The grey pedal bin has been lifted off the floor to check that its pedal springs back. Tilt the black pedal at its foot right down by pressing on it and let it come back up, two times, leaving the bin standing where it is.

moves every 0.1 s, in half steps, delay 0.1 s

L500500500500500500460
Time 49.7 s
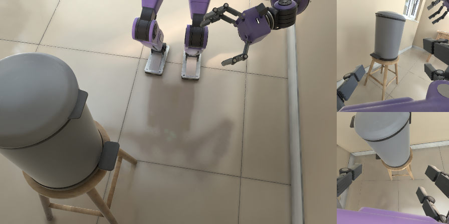C561 R410637411507573432412536530128e366638511 L532674403409507459459463583128e618680507

L492506488501498497460
L478516472503496491460
L463528453504494486500
L453536440506492481460
L449538437508492480460e538472380
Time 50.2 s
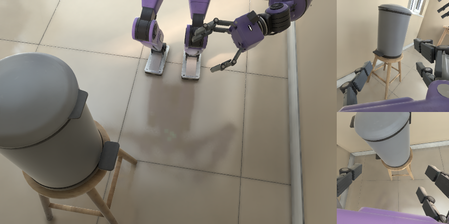C561 R410637411507573432412536530128e366638511 L524680394412517456453464580087e626677490

L453534440506492481460e507500394
L458532442503492482460e442574441
L464528449503492484460e382632480
L466524454506492487460e359628488
L466526456506492487460e364598478
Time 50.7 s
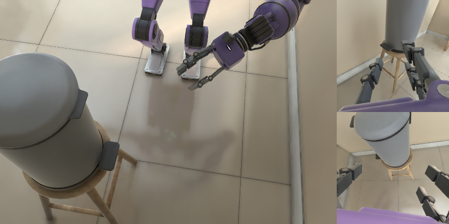C561 R410637411507573432412536530128e366638511 L513688380418531451443468576047e614691476

L457532447505492484460e360578460
L449536437506490479460e359562444
L447538431508490478460e361544439
L449538435508490480471e366528446
L457530447505492484500e388516461
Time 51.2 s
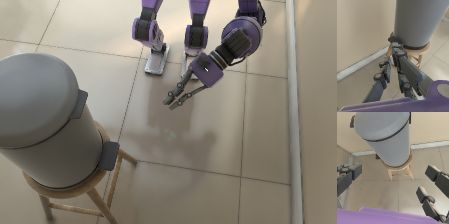C561 R410637411507573432412536530128e366638511 L499699361430548448432475568006e569712461

L470520461502494487500e420506474
L487510479e458502487
L496504495501498497500
hold
hold
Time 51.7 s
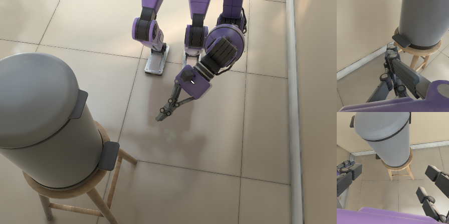C561 R410637411507573432412536530128e366638511 L495702356434553447428478566000e557713458

hold
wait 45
L473500482e453500491
L446502463e405496481
L428504454e379488477
L425504451e371478480
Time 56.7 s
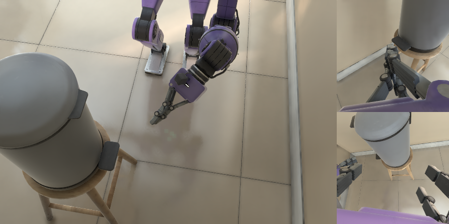C561 R410637411507573432412536530128e366638511 L490702352434553447428478566000e548713455

L420506451e391472475
L421508453e427474472
L425514453
L430518456
L439526463
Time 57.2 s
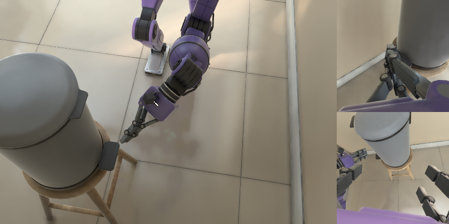C561 R410637411507573432412536530128e366638511 L467705337434553447429478566000e521705445

L452532470
L470538480
L484540489
L492540496
L498536501
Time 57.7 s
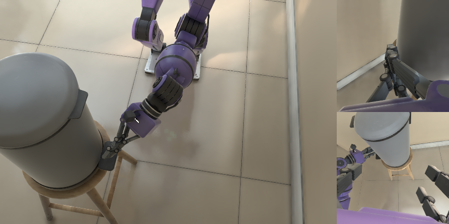C561 R410637411507573432412536530128e366638511 L457715331434553447428478566000e519703443

L501532502
L502536499
L502544499
L500546500e511506503
L500544500
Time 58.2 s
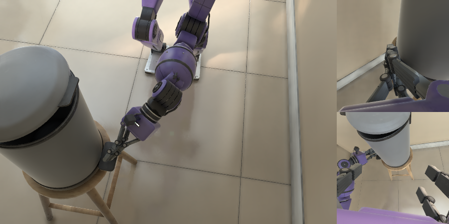C561 R410637411507573432412536530128e366638511 L457719331434552446429478566000e520704444

L500542500
L500538500
L502532499
L502526499
hold
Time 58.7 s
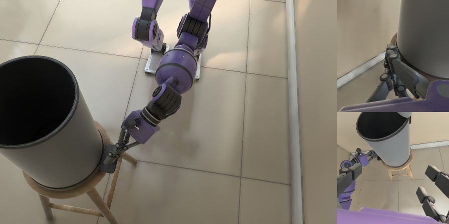C561 R410637411507573432412536530128e366638511 L457724331434552446429478566000e521705445

hold
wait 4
L502514499
L502500499
L502482499
L502462499
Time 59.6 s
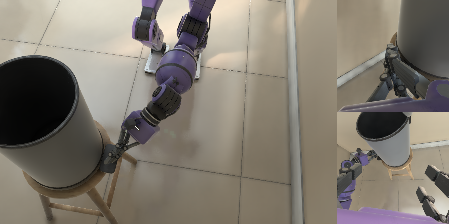C561 R410637411507573432412536530128e366638511 L457724331434553447428478566000e520704444

L500454500
L500460500
L500468500
L498482501
hold
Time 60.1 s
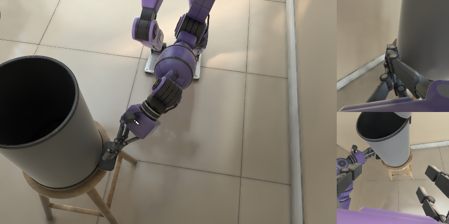C561 R410637411507573432412536530128e366638511 L457713331434553446428478566000e518703443

hold
hold
L500500500
hold
hold
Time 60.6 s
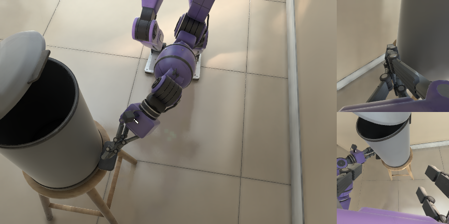C561 R410637411507573432412536530128e366638511 L457713331434553446428478566000e518703443

hold
hold
L500516500
L500532500
L502534499
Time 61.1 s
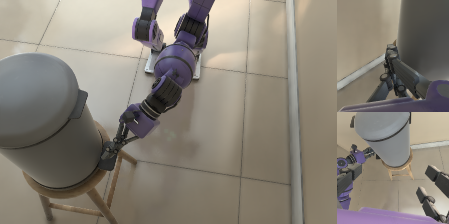C561 R410637411507573432412536530128e366638511 L457716331434553447428478566000e519703444

L500528500
L500538500
L500544500e511506503
L500546500
L500544500
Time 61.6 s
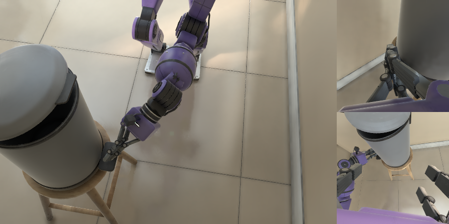C561 R410637411507573432412536530128e366638511 L457719331434552446429478566000e520704444

L500540500
L500536500
L502532499
L502526499
L502520499
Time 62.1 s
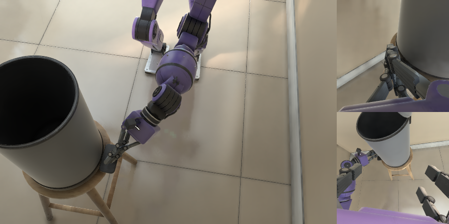C561 R410637411507573432412536530128e366638511 L457724331434552446429478566000e521705445

hold
hold
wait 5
L502504499
L502488499
L502468499
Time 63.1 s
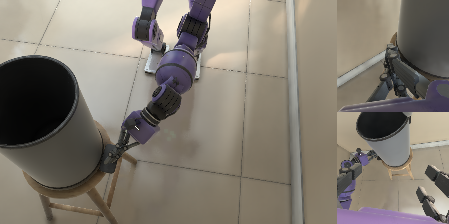C561 R410637410507573432412536530128e366638511 L457723331434553447428478566000e520704444

L501452502498500501540
L508448504500500500540
L519448506500500500540
L531450511500500500540
L541458516500500500540e520508502
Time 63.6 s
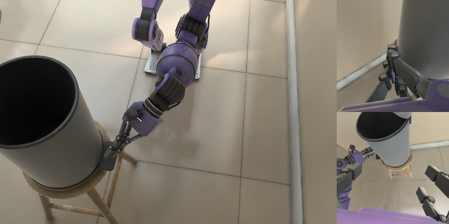C561 R410637411507573432412536530128e366638511 L461709333434553446428478566009e520704444

L548466518500500500540
L552472518500500500540
L552474518500500500540e500504513
L553478520500502500540e494502513
L551480519500502500540
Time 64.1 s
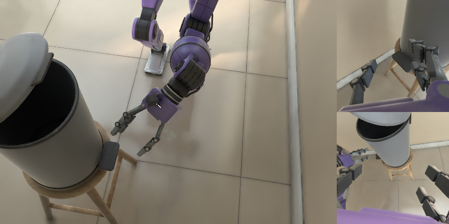C561 R410637411507573432412537530128e366638511 L475701339434553446428478566099e523706447

L547484516500500500529
L540486514
L529492511
L516496505
hold
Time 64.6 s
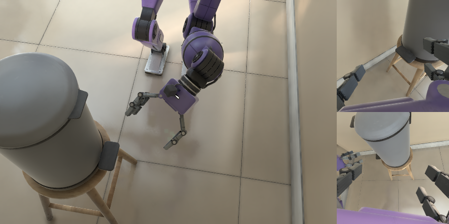C561 R410637411507573432412536530128e366638511 L485698342434553446428478566128e526708448

hold
hold
hold
hold
hold
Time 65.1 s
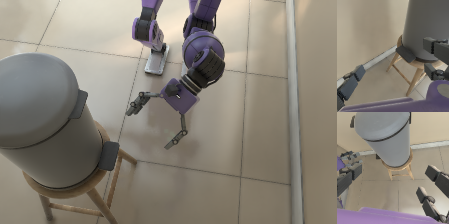C561 R410637411507573432412536530128e366638511 L485698342434553446428478566128e526708448

hold
hold
hold
hold
hold
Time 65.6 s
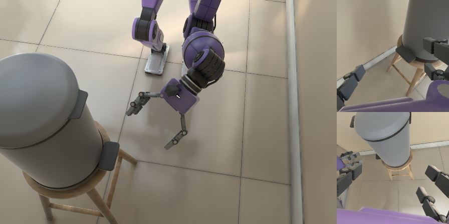C561 R410637411507573432412536530128e366638511 L485698342434553446428478566128e526708448

done
